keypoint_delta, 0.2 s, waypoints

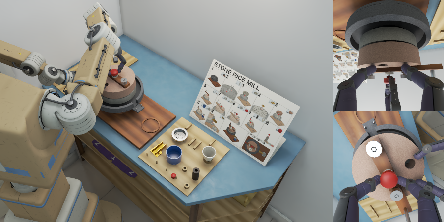R -233 1002 1075, 0 100 -1, -94 0 -34, 28, tips 0 -22 145, 0 23 146. L -297 1029 1034, 70 58 42, -52 0 85, 50, tips 0 34 146, 0 -32 147. Base. Camera 1229, 0 77 64, 100 0 0

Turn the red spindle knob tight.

R499500500489499480512499520t500506498i500491498 L500501500498501505503501497t500500500i500500499
